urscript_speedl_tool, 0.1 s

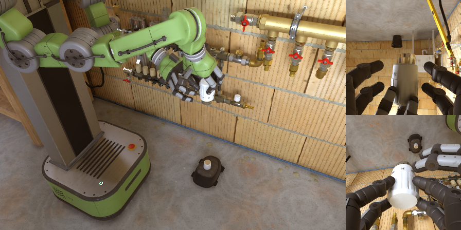R 71 548 732, 23 93 30, -80 0 60, 24, tips 19 -19 146, 18 21 146, -18 24 146, -18 -24 146. L 46 581 755, 72 43 -54, 60 -1 80, 59, tips 19 38 146, 18 -37 147, -18 -38 146, -18 38 147. Camera 1399, -4 68 74, 100 6 0

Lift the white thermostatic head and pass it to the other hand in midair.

speedl(in_tool([0.000, 0.000, 0.000, 0.00, 0.00, 0.00]), a=5) # right
rq_move(237) # right
set_thumb([0.000, 0.000, 0.000]) # right
set_index([0.000, 0.000, 0.000]) # right
set_middle([0.000, 0.000, 0.000]) # right
set_ring([0.000, 0.000, 0.000]) # right
speedl(in_tool([-0.049, 0.005, 0.085, 0.01, -0.07, -0.01]), a=5) # left
rq_move(135) # left
set_thumb([0.000, 0.000, 0.000]) # left
set_index([0.000, 0.000, 0.000]) # left
set_middle([0.000, 0.000, 0.000]) # left
set_ring([0.000, 0.000, 0.000]) # left
